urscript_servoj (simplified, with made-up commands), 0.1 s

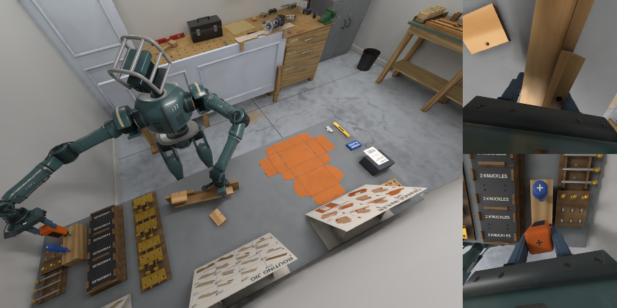R joints 81 79 -68 46 -92 90 131, 406 -704 205, 21 4 -98, 26 -96 2, 42. L joints 97 24 -120 82 -79 65 133, 516 135 61, 0 0 -100, -98 18 0, 58. Torso joints 414. Base. Camera 945 98 1035, -55 16 -82, 39 92 -8
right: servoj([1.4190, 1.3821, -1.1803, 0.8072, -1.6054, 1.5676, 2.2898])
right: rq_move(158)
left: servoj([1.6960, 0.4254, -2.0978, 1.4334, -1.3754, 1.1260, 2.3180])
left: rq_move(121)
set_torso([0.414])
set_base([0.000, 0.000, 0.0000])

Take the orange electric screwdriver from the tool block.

right: servoj([1.4218, 1.3797, -1.1816, 0.8063, -1.6133, 1.5732, 2.2913])
right: rq_move(180)
left: servoj([1.6952, 0.4252, -2.0989, 1.4340, -1.3785, 1.1230, 2.3201])
left: rq_move(214)
set_base([0.000, 0.000, -0.0001])
